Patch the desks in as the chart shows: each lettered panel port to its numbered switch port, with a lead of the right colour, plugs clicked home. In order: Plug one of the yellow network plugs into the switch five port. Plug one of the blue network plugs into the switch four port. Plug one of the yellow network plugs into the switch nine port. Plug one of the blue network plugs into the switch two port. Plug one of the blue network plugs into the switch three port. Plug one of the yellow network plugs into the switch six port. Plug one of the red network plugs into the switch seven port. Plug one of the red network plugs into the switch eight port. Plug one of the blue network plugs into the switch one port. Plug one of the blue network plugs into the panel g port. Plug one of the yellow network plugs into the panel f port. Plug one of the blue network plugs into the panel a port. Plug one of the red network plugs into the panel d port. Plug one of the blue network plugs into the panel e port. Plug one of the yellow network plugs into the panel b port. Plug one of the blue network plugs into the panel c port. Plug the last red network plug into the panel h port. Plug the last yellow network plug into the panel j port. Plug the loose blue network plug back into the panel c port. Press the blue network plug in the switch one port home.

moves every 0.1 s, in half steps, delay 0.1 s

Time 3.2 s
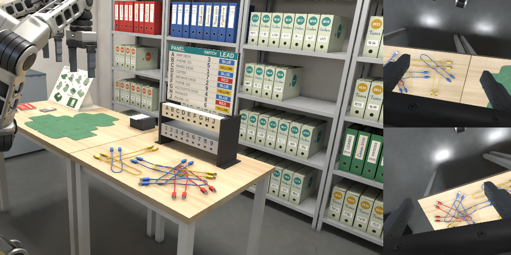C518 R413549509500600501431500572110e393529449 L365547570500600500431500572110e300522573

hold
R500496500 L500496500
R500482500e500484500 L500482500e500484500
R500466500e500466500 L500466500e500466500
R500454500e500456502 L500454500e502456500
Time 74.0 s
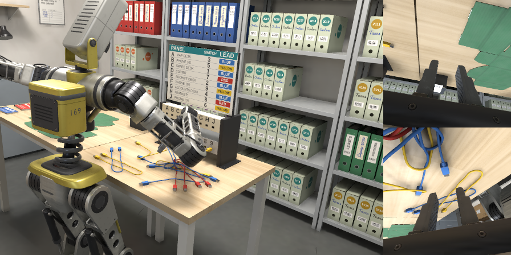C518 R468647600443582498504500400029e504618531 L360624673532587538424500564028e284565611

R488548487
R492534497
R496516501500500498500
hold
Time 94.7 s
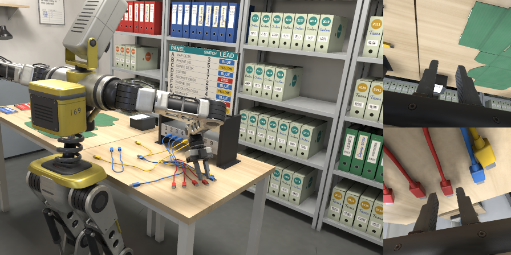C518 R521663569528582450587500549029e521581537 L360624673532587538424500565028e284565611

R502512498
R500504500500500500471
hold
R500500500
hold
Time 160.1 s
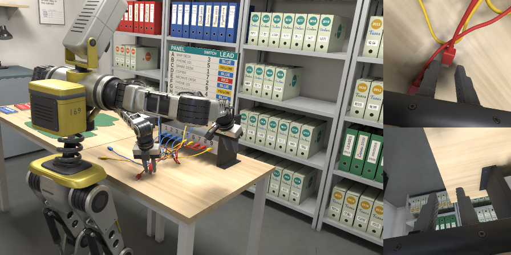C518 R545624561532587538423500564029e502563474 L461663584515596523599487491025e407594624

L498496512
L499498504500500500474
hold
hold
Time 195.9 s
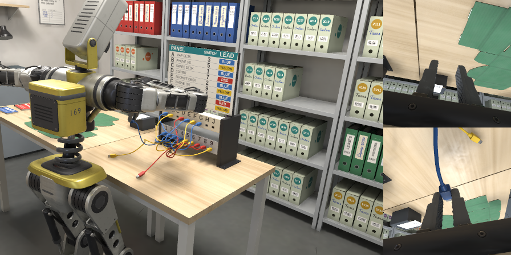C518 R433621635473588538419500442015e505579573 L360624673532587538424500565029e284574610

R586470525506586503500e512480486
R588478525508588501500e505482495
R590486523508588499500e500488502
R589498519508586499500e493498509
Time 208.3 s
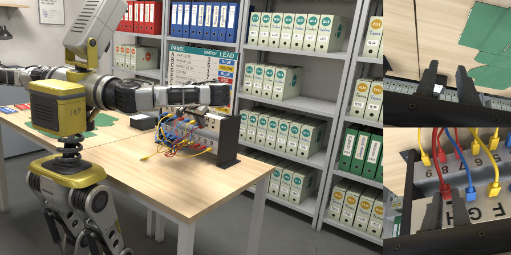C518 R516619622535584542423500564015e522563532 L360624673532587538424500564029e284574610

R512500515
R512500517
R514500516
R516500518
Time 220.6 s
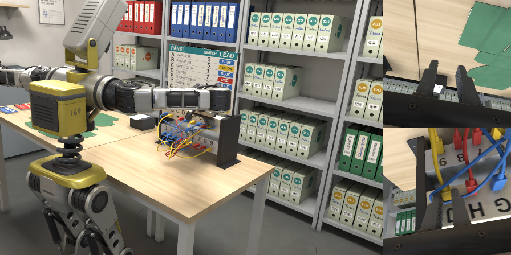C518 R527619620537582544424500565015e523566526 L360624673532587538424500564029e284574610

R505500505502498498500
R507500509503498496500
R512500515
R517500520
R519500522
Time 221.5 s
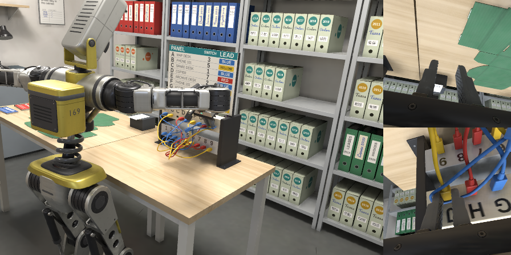C518 R527619620538581544424500565015e523566527 L360624672532587538424500565029e284574610

R502500504
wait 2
R501500504500498500500
R498500502500500500510
R498500502500500500507
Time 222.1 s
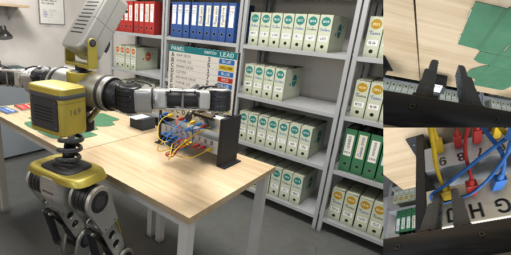C518 R527619620539581545424500565015e523566526 L360624673532587538424500564029e284574610

R502500500
hold
hold
R502504498498498500500
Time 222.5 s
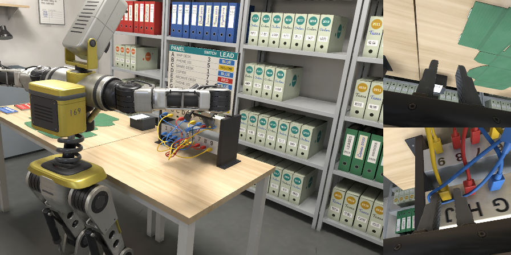C518 R526619620539581545425500566021e523566526 L360624673532587538424500564029e284574610

R499506494496496502500
hold
hold
hold
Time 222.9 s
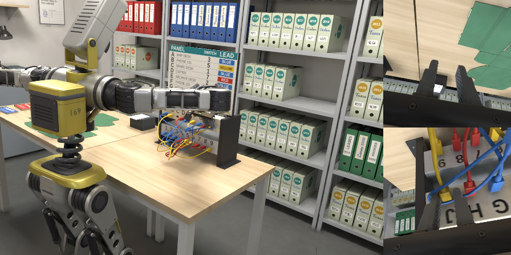C518 R526619620537581545424499565021e523566525 L360624673532587538424500564029e284574610

R502504498498500500490
R504504498498500500490
R504504499498498500490
hold
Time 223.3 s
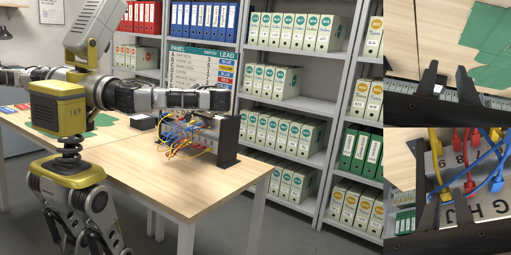C518 R526619619537582544424499565021e523566525 L360624673532587538424500564029e284574610

R502504500500498498492
R500504500500498498492
R500504500498500500492
R500504500498500500492
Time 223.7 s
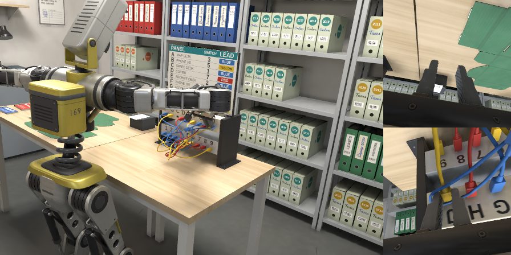C518 R526620619537581545424500565015e523566525 L360624673532587538424500564029e284574610

hold
hold
R503502506502498498500
R507500509505498495500
R512500515
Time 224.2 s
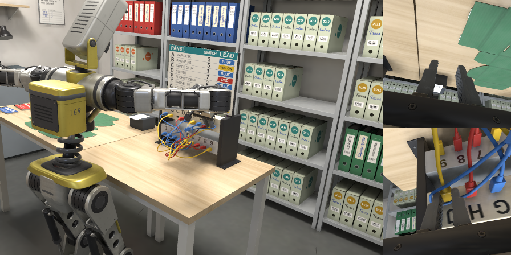C518 R526620619538581544424500565015e523566525 L360624673532587538424500564029e284574610

R517498520
R517498522
R517500520e501494504
R509500511
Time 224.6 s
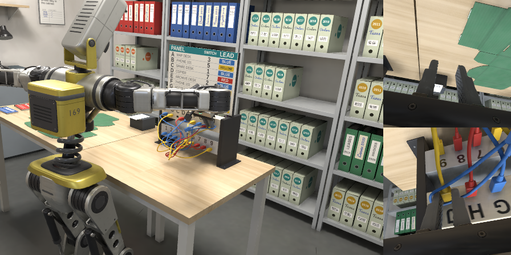C518 R526619619538581544424500565015e523566526 L360624672532587538424500565029e284574610

R502500504
R501498504
R501498504
hold
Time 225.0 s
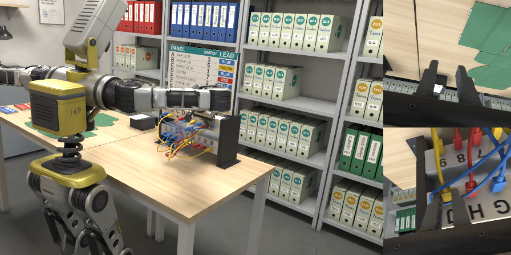C518 R526620619539580545424500565015e523566525 L360624673532587538424500564029e284574610

hold
L519498492502504498497
L542494481501510496500
L572488467501518496500
L597484455503522494500
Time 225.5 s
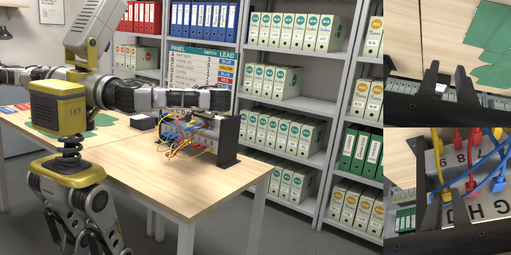C518 R526620619539580545424500565015e523566525 L364624671534586538426500567026e284573612

L612484447503526492500
L616484445503528490500
L618482443501528490500
L618480443501528490500e570466578
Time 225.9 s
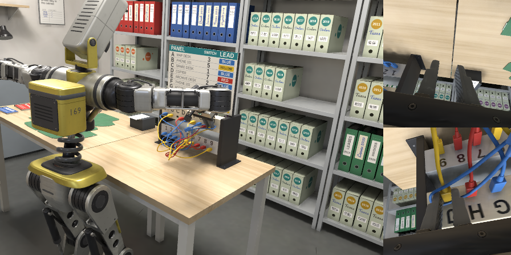C518 R526620619539580546424500565015e523566525 L387620660545583532439502579026e292568625

L620480442501530490500e587462578
L618480445501530490500e592466571
L618482443501528490500e603472565
L616484443499528490500e608476555
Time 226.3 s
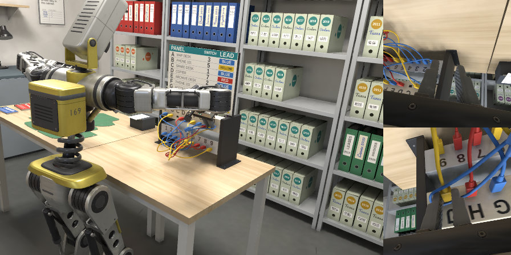C518 R526620619539580546424500565015e523566525 L412616648557579522458505590026e310561642

L618484445499526490500e613480546
L616486447499524490500e613488536
L605490456499520492500e604494525
L588496466499514494500e593500514
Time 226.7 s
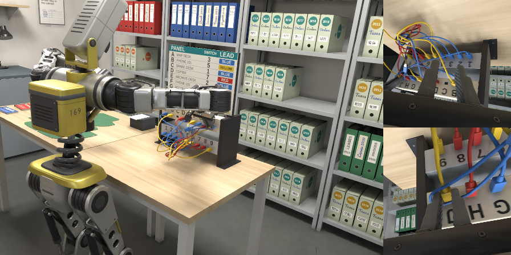C518 R526620619539580546424500565015e523566525 L437613636565576510476508597026e334556652

L575502474499508496500e582504508
L570504479499506496500e571506505
L568506481500504498500
L568508481
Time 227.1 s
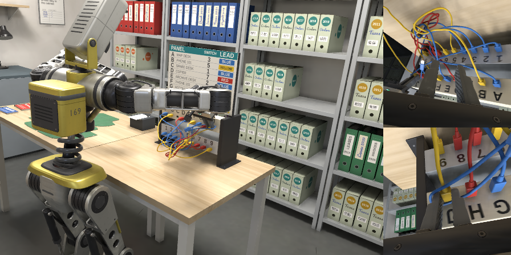C518 R526620619539580546424500565015e523566525 L454613629568574504484509598026e352556654

L566510483
L566510483
L566510483e569508485
L566512483e568506481
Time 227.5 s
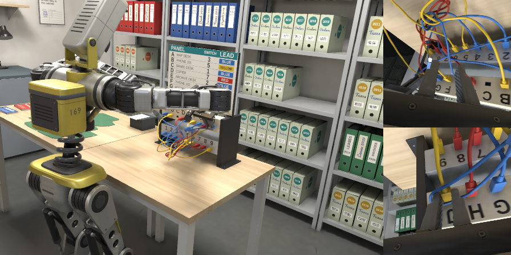C518 R526620619539580546424500565015e523566525 L469615626568574503485509598026e367559653

L567512485e564508480
L566512483e562514478
L559510486e552514479
L547508488e542508481
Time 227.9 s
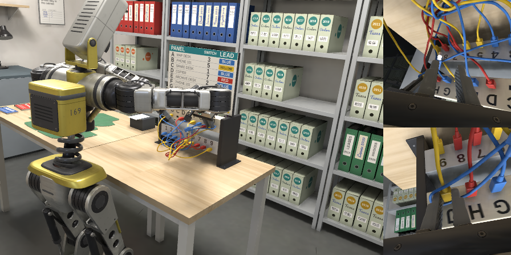C518 R526620619539580546424500565015e523566525 L483617622568574503485509598026e382561649

L526504495
L508502499
hold
L500500500500502500500
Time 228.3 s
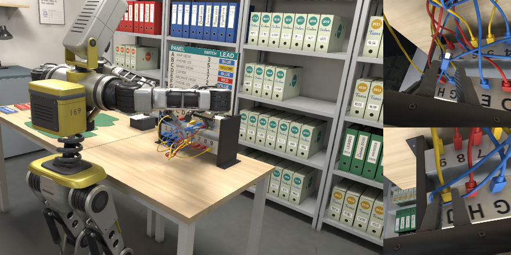C518 R526620619539580546424500565015e523566525 L489619621568573504485509598026e387562646

hold
hold
L510510501
L520520501
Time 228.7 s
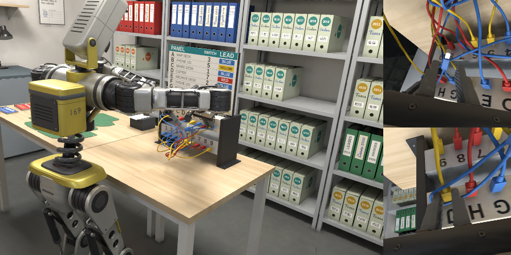C518 R526620619539580546424500565015e523566525 L489619620568574503486509599026e387562646

L526528501
L526528501
L524528501
L520522501
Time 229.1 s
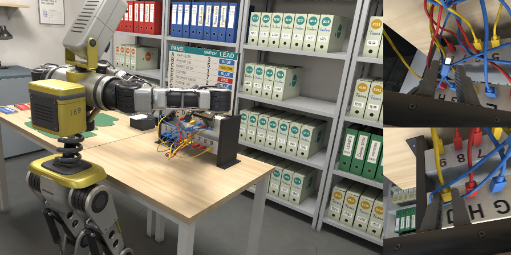C518 R526620619539580546424500565015e523566525 L494624621568574503486509599026e392566644

L512514500
hold
hold
hold
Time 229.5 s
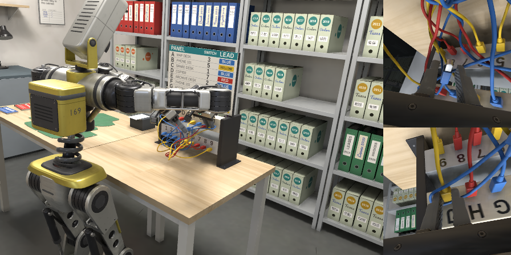C518 R526620619539580546424500565015e523566525 L497627621568574503486509599026e394568642

L500498502500500500474
hold
hold
hold
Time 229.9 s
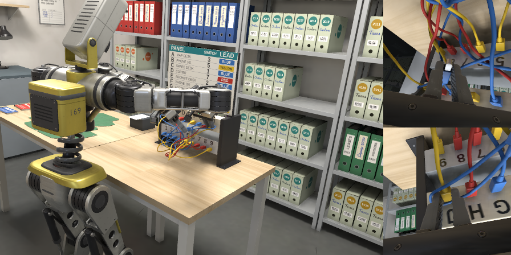C518 R526620619539580546424500565015e523566525 L497627621568573503486509599012e394568642

hold
hold
R501498504502498498510
R501498504502498498506
hold
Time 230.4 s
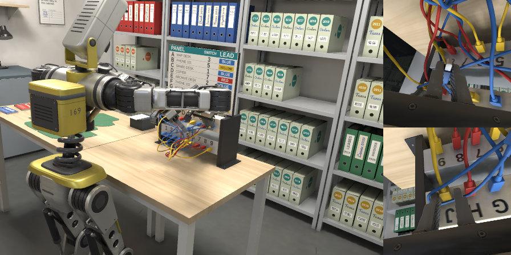C518 R526619620539580546424500564021e523566525 L497626621568573503486509599012e394568642

hold
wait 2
R499494496
R495480489
R488466481
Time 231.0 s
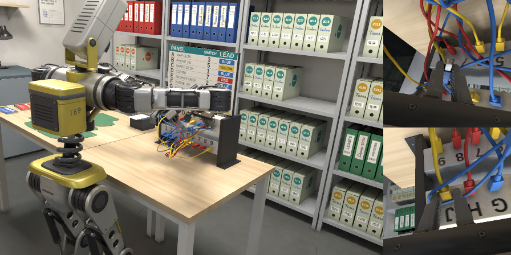C518 R526618619539579546424500564021e523566525 L497627621568573503486509599012e394568642

R483456478
R483456478 L500500500
R485460480
R490468483
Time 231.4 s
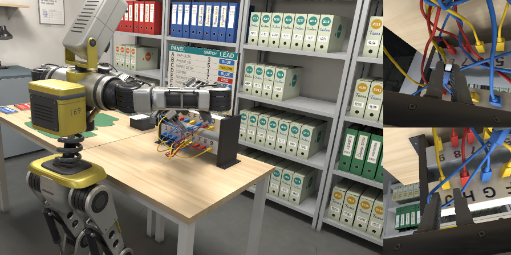C518 R522610615539579547423500564020e523564521 L497627621568573503486509599012e394568642

hold
hold
hold
hold
R500496500507500509500
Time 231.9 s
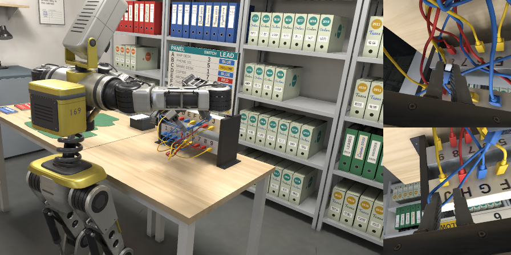C518 R520608614538580547423499564020e522563520 L497627621568573503486509599012e394568642

R494498503517500520500
R488500504524500527500
R483502508526500533500
R481504510529500535500
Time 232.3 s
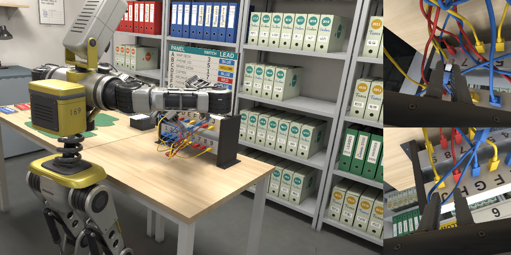C518 R519608614529578555425483564021e522565515 L497627621568573503486509599012e394568642

R481504510529500535500
R481502510529500535500
R483500510531500534500
R483502510531500534500
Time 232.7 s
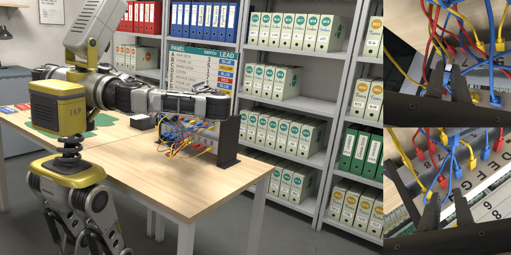C518 R515608617510570570433452557021e520568507 L497627621568574503486509599012e394568642

R485500506528500533500
R489490491521500524500
R497480474514500514500
R498478468
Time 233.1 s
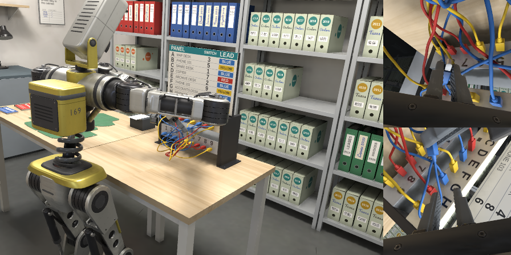C518 R512608617496556583447428545021e518570500 L497627621568574503486509599012e394568642

R500480470
R502488482
hold
hold
